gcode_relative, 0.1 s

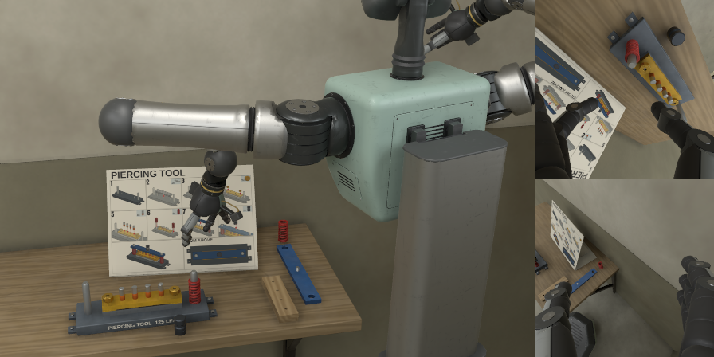R 411 -345 631, 71 33 -62, 52 -85 14, 126, tips 0 -75 145, 23 74 147, 0 74 147, -23 74 147. L 424 317 226, 32 15 -94, -49 87 -3, 64, tips 0 42 145, 23 -98 133, 0 -40 147, -23 -97 134. Base. Camera -1102 933 1106, 81 -43 -41, -47 -88 1

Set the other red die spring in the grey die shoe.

T2 G91 G1 X4.8 Y-23.5 Z11.7 A-1.0 B0.3 C-3.4 S65.1
T2 M100 (index) 0.0 -2.5 -3.0
T2 M100 (ring) 0.0 -1.0 -1.1
